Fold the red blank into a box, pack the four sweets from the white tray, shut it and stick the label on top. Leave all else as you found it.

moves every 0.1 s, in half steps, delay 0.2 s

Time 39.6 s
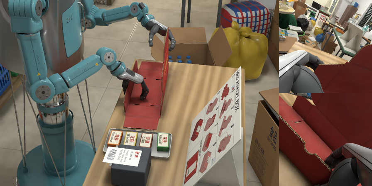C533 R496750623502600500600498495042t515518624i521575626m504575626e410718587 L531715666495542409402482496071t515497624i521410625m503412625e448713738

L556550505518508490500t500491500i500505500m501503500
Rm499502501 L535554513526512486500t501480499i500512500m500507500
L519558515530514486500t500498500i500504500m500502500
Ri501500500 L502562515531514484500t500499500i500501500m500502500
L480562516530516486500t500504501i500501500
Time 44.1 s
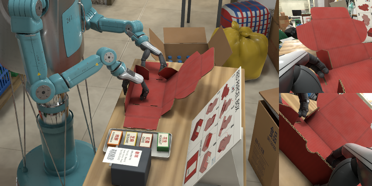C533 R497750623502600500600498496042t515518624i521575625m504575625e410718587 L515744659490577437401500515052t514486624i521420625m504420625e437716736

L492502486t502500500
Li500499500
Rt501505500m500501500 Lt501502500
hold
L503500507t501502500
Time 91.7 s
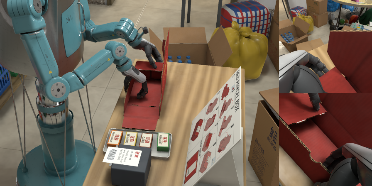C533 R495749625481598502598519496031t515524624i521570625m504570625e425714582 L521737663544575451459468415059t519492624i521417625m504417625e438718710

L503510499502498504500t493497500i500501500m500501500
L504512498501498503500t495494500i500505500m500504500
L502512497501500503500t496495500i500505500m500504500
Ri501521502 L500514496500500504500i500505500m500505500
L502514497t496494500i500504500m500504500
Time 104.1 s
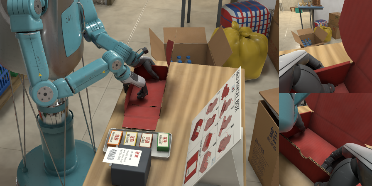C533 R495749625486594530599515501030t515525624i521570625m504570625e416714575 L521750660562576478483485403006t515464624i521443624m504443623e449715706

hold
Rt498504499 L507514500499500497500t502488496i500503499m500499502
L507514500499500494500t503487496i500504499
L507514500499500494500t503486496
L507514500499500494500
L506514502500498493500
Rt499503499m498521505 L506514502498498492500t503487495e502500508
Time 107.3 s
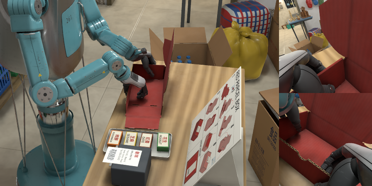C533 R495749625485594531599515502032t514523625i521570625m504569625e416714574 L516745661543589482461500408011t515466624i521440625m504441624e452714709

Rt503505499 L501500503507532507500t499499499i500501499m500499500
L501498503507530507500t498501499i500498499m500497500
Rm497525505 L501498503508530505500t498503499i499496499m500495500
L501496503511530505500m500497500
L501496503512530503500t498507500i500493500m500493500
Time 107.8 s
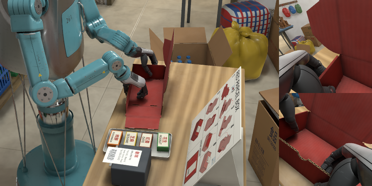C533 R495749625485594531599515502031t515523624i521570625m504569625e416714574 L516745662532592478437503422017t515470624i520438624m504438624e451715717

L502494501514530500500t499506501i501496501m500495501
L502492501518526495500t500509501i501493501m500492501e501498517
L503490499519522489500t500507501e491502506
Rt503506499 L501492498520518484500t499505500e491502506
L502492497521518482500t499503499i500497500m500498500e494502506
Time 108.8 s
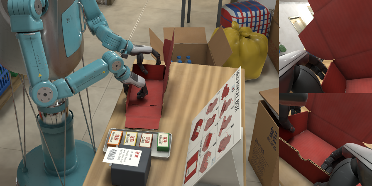C533 R495749625485594531599515502031t515523624i521570625m504569625e415714574 L516739662543590496417538459053t516489624i521422625m504422625e452715723

Rt502506500 L506490499513508491500
L507490497515510495500t498502500i500497500m500496500
L508490495516512501500i500498500
Rt502505499 L507492493521516504500t497498500
L506494490523520505500t497496500
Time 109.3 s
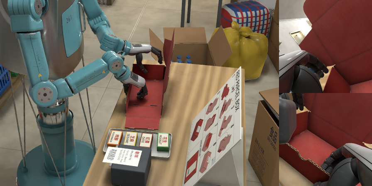C533 R495749625485594531599515502031t515524625i521570625m504569625e415714574 L517736662547588504416546472064t516495624i521417625m504416625e454714724

L505496489525522506500t497495500
Rm497526505 L504498490523520505500t496494500
L504498493515512502500t496494500
L506500499506506502500t496494500
Rt501504499 L504502500502502501500t496494500
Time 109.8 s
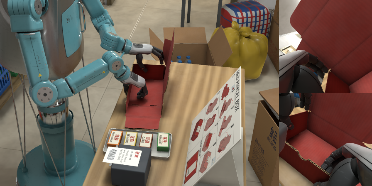C533 R495749625485594531599515502031t515524625i521570625m504569625e415714574 L517735660546588512412547493062t516493624i521417625m504416625e458712724

hold
Lt497495500i500501500m500501500
L502502504499500497500t499494500i500504500m500502500
L501504506500498493500t499486499i500510500m500505499
L501506506500498493500t500475496i500516498m500509498
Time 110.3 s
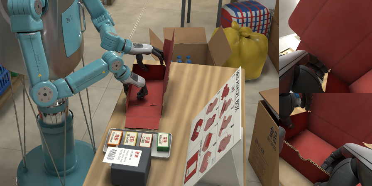C533 R495749625485594531599515502031t515524625i521570625m504569625e416714574 L517735660547588512412548494058t517490625i521418625m504417625e458712724

L501506506500496493500t500472494i500516497m500510498
L500508507500496493500t496507501i500492501m500498501
L500508507500498493500t494519502i500486502
L501508506t492525502
Rm497527505 Lt491518500i500496500
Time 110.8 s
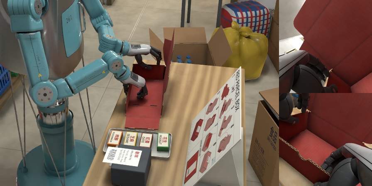C533 R495749625486594531599515502031t515524624i521570625m504569625e415714574 L516735660553584513416554491042t520478624i521422625m504421625e457713725

L501506503502498501500t492512499i500501500
Lt492508499
Lt492504499i500501500
Lt492502500
L502508504t492501500
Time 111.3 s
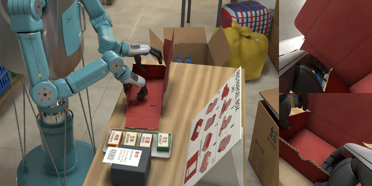C533 R495749625485594531599515502031t515524624i521570625m504569625e415714574 L516736661553584513417555491058t517493624i521419626m504420625e457713724

L502512504t491500500
Rt501504499 L502514504t491499499
L502514504t491499499
L503516507t492498499
L503516507t497495500i500505500m500502500
L505518508t499495500e505496508
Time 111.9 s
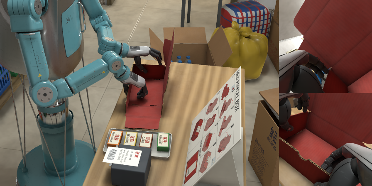C533 R495749625486594531599515502031t515524624i521570625m504569625e415714574 L516737660553584513417554490056t516490624i521419626m504420625e456713724

L506520506t499495500
L506522506t499496500
L506524506
hold
hold
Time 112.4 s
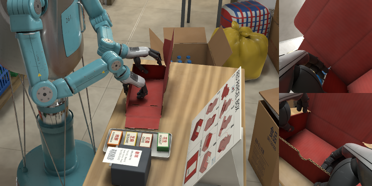C533 R495749625486594531599514502031t515524624i521570625m504570625e415714574 L515738660555582513418556491053t517487625i521417626m504422625e456712724

R499526497 L507522507
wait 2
Rt500503500 L507524507t498499500i500507500
L505528508t498501500i500506500
L504532509t498502500i500505500m500499500
L504534509
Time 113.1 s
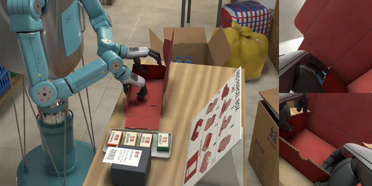C533 R495749625486594531599514502031t515524624i521570625m504570625e415714574 L515738660556582513418557491052t517486625i521416626m504422625e456713725

L505534510
Rm497525504 L506536509t498498500i499512500m500501500
hold
hold
Rm497524505
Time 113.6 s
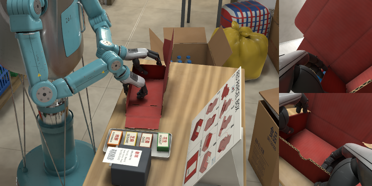C533 R495749625486594531599514502031t515525624i521570625m504571625e415714574 L514739660557581512419558491054t517485625i521410625m504421625e455713725

Rt501502499
R500522496t501498499i500503500m497527504
R499502490t501495499i500505500m497530503 L507532512
R500476481t500496500i500503500m497528503
R502454471507504500500t500494501i500503500m498525501 L505532510t499500500
R500436462515508491500t499496501m499509500 L502532511t499501500i500514501
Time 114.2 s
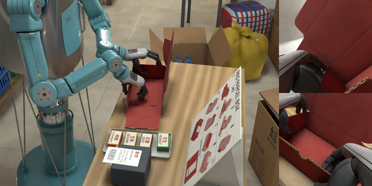C533 R494746623484594530599516501047t516521624i521574625m502592628e416713573 L515739660557581512419559491054t517484625i521409625m504422625e455713725

R496430450525514483500m502484499
R500434436535518479500m503478498 L498530506t499500500i500516501
R518462424540514483500m502480497
R536490414544508487500
R548510410545504493500
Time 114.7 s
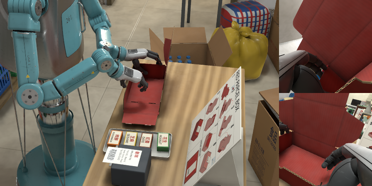C533 R495730609502585553600503492046t515517625i521576625m504580626e404709562 L514740661557581513420559491056t516484625i521407625m503420626e455713725

R554520411544504495500t500502500i500498500m500497500
R565526420541502495500t501504500i500497500m500499500
R575530431538502496500t501516497i500489498m500495499
R583534451533502497500t500504499i500498500m500499500
R584536473527502498500t500499500i500500501m500498500
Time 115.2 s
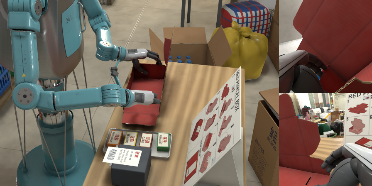C533 R511734588507558581600501491035t515523624i521571625m504575625e412706557 L514740661557581513419559491055t516484625i521407625m503420626e455713725

R564530512518500497500t500499501i500499501m500496500
R539522546510500499500i500496500
R520516565504502500500i500495500m500496501
R513512570503502502500t500503500i500495500m500496500
R509512567t500503500m500495500
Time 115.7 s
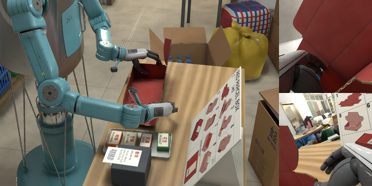C533 R525739594508544589600501491027t516526624i521567625m504570625e428707567 L514740661557581513420559491056t516484625i521407625m503420626e455713725

R508508562503500499500t500503500m500495500
R506508554t500504499i500497499m500499499
R506508542t501515496i500490497m500496498
R506504525t502525491i500483494m500492497
Rt502523491i499485494
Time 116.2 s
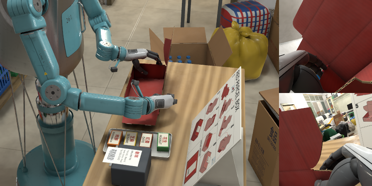C533 R526741609508542590600501491015t516532623i521560624m504564624e428710574 L514740661557581513419559491056t516484625i521407625m503420626e455713725

Rt499490503i500510503m500503502
Rt498486505i500512504
Rt499485504i501513503
Rt500494502i501504501
R504504500t500500499i500499499
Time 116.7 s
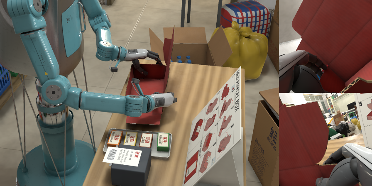C533 R526741610508542590600501491021t515529625i521565626m504563625e428711574 L514740661557581513419558491056t517484625i521407625m503420626e455713725

Rt500503499i500497499
hold
hold
R502496504t500502500i500498500m500498500
R501490506t500504499
Rt502517495i499490497m500494498
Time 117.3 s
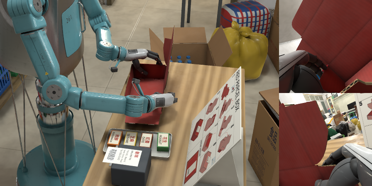C533 R526741610508542590600501491019t515530624i521564625m504564625e428710574 L514740661557581513419558491056t517484625i521407625m503420626e455713725

R502498501t500503500i500496500m500496500
Rt500497502i500498501m500496501
Rt499492502i501500502m500497501
Ri500496500m500495500
R503502499i500494500m500494500
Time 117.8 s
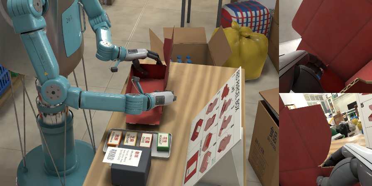C533 R526739610508542590600501491009t515535624i521558625m504558626e428711574 L514740661557581513419558491056t517484625i521407625m503420626e455713725

Ri500494500m500495500
Rt501506499i500496499m500498499
Rt502522493i499488494m501494496
Rt504535485i498480489m501490494
Rt505536480i498477486m501489493
